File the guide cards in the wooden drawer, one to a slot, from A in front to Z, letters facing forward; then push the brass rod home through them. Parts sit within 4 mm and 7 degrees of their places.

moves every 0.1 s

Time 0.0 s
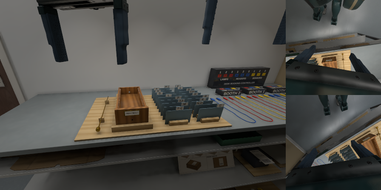C522 R545498313501600500403501525110e565475248 L476506305500600501403500525110e414481276 E514523

hold
R500498500 L500498500
R500494500e500494500 L500494500e500494500
R500488500e500487500 L500488500e500487500
R500482500e500481500 L500482500e500482500
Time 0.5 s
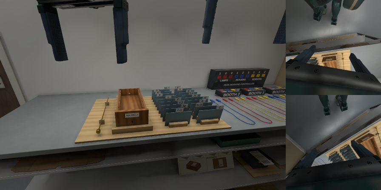C522 R545498313501600500403501525110e565476248 L476505305500600501403500525110e414482276 E514523

R500477500e499480501 L500477500e501479500
R500474500e498480502 L500474500e502478500
R500477500e499480501 L500477500e501479500
R500480500e500480500 L500480500e500480500
R500481500e501480500 L500481500e500480500
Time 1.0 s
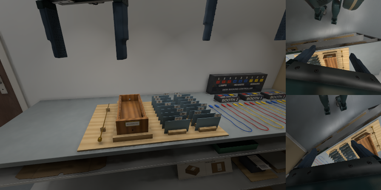C522 R545497313501600500403501525110e565476248 L476504305500600501403500525110e415482276 E514523

R500479500e500480500 L500480500e500480500
R500480500e500479500 L500481500e499480500
R500481500e501479500 L500481500e499480500
R500480500e501479500 L500480500e500480500
R500480500e500479500 L500479500e500480500
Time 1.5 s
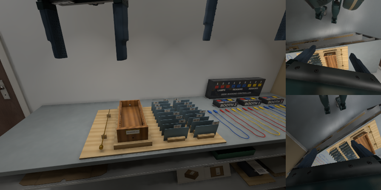C522 R545497313501600500403501525110e565476248 L476504305500600501403500525110e415482276 E514523

R500479500e499479500 L500479500e500479500
R500479500e500479500 L500479500e500479500
R500480500e500479500 L500480500e500479500
R500480500e500480500 L500480500e500480500
R500480500e500480500 L500481500e499480500
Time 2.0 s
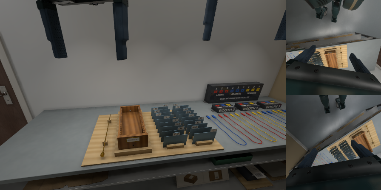C522 R545497313501600500403501525110e565476248 L476504305500600501403500525110e415482276 E514523

R500484500e502479498 L500484500e498481500
R500490500e503482497 L500489500e497484500
hold
hold
hold
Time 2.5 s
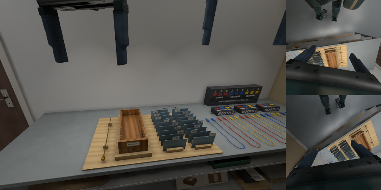C522 R545499313501600500403501525110e566475247 L476506305500600501403500525110e414481276 E514523

hold
R500499500
hold
B502499505
B504499514
B507498524
B510497533
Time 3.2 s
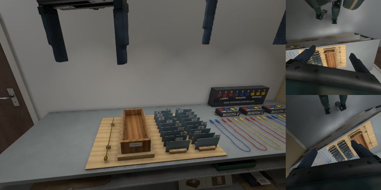C522 R545498313501600500403501525110e565475248 L476506305500600501403500525110e414481276 E514523

B513495541
B516495550
B519494558
B521494564
B522494569
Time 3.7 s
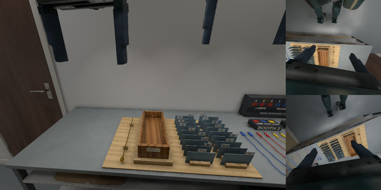C522 R545498313501600500403501525110e565475248 L476506305500600501403500525110e414481276 E514523

B523494574
B524493577
B525493580
B526493581
B526493581
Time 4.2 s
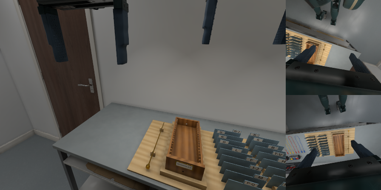C522 R545498313501600500403501525110e565475248 L476506305500600501403500525110e414481276 E514523

B525493579
B524493576
B523493572
B521494568
B519495562
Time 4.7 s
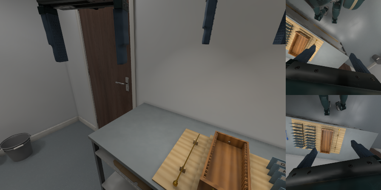C522 R545498313501600500403501525110e565475248 L476506305500600501403500525110e414481276 E514523

B517495555
B515495548
B513496539
B510497530
B506498520
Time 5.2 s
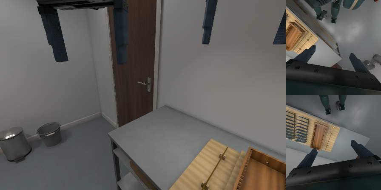C522 R545498313501600500403501525110e565475248 L476506305500600501403500525110e414481276 E514523

B503499511
hold
hold
hold
hold
E498501
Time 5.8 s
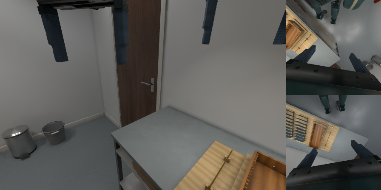C522 R545498313501600500403501525110e565475248 L476506305500600501403500525110e414481276 E514523

E484506
E456516
E422528
E391539
E368547
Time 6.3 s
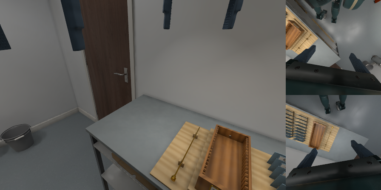C528 R521496322501600500400501498110e558473265 L456504296500600501400500498110e404479252 E499528

E358551
E362549
E380543
E409533
E445520
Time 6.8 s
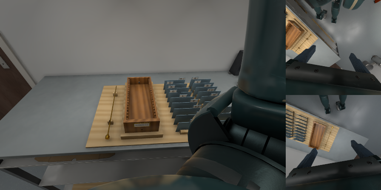C542 R456491317500600500424501435110e521468296 L422498255500600501424500435110e411474188 E459542

hold
hold
hold
hold
hold
hold
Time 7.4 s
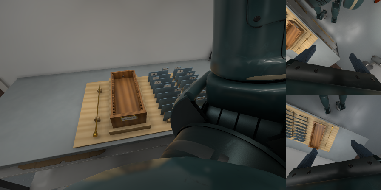C544 R448490313500600501430501428110e514467298 L420498248500600501431500428110e415473180 E454544

R511509510500506500460e515500512
R522519521500513500460e530501524
R529524527500516500460e537506532
R530526529500517500460e536511536
R530527529500518500460e536516537
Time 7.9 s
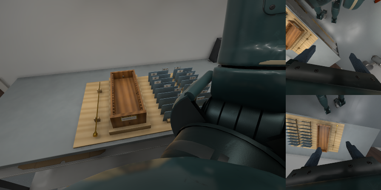C544 R461502325501600501414501448075e529469311 L420498248500600501431500428110e415473180 E454544

R530526529500518500460e534521537
R531526530500518500460e532525536
R531526530500518500461e530529534
R531526530500518500500e530530529
R530526529500518500500e528530524
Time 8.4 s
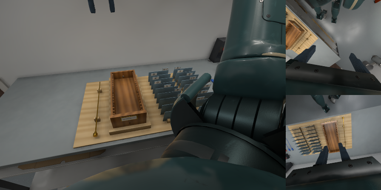C544 R477516341500600501402500480030e546483329 L420498248500600501431500428110e415473180 E454544

R530526529500518500500
R531527530500518500500e527528515
R531526530500518500500e526530514
R531527529499518500500e524529511
R530527529500518499500e522531510
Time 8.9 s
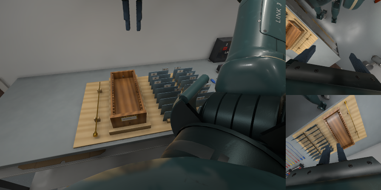C544 R494531357500600500401500514022e561499337 L420498248500600501431500428110e415473180 E454544

R530526529500518499500
R531526530500518500500
R531527530500518500500
R531527530500518500500
R530526530501518500500
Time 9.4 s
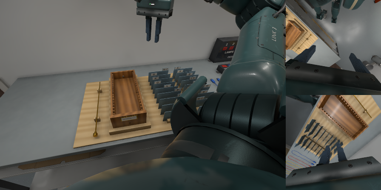C544 R511546373500600499411500547022e572515340 L420498248500600501431500428110e415473180 E454544

R530526530501518500500
R531527529500518500500
R531527529500518499500
R531527530500518499500
R530526530500518500500
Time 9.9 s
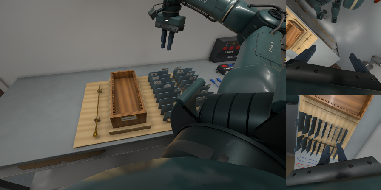C544 R528560389500600499432501574022e578526339 L420498248500600501431500428110e415473180 E454544

R530526529501518500500
R530527529501517500500
R531527530500518500500e501510500
R531527530500518500500
R530527529500518499500
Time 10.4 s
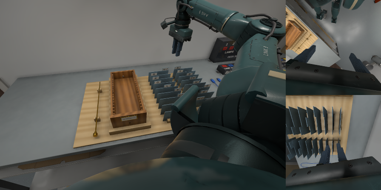C544 R544575405500600499461501592022e579531339 L420498248500600501431500428110e415473180 E454544

R530527529501518499500
R529527528501516500500
R523522524501510500500
R516515517
R507508509
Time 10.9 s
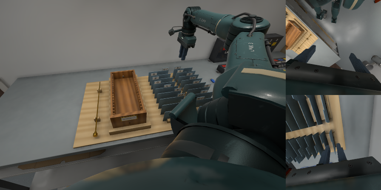C544 R557586417500600500479500598022e572530343 L420498248500600501431500428110e415473180 E454544

R502502503
hold
hold
R505511498500501500500
R510522497
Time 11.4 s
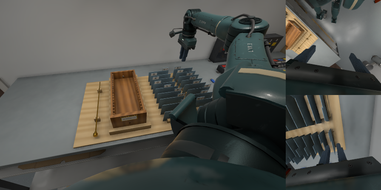C544 R558590417500600500480500598022e572531343 L420498248500600501431500428110e416473180 E454544

R511531498500501500500e506513498
R507534498
R504532499
R501526500500500500478
R500516500
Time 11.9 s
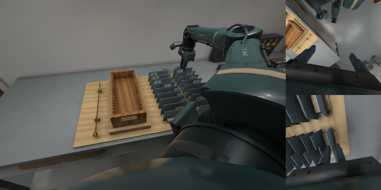C544 R561605416500600500480500598014e573536343 L420497248500600501431500428110e415473180 E454544

R500506500
R500501500
hold
hold
R500497500
R500482500
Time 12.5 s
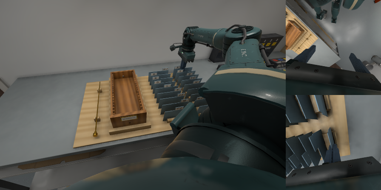C544 R561606416500600500480500598001e573536344 L420497248500600501431500428110e415473180 E454544

R500464500
R500451500
R498447499
R492450492
R485458483
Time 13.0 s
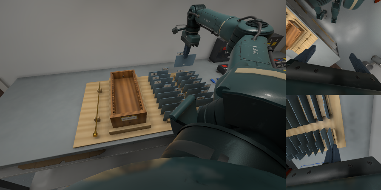C544 R559582415500600500480500598001e576532342 L420498248500600500431500428110e416473180 E454544

R476472472
R468486464
R464495460499500501500
R462499458499500502500
R462500457499500503500
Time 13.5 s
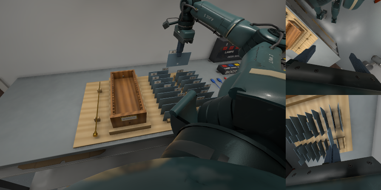C544 R543573396500600500480500598001e584536336 L420497248500600500431500428110e415473180 E454544

R462501458499500503500
R462501458498500503500
R461502457498500503500
R461501457
R461501457499500503500
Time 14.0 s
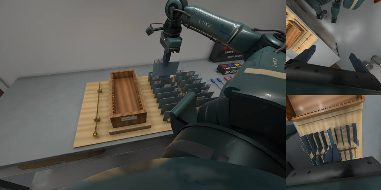C544 R523573374496600500481499598001e586538334 L420497248500600500431500428110e415473180 E454544

R461501457498500503500
R462501457498500503500
R461501457498500503500e487487510 Le500499500
R462501458
R462500458499500502500
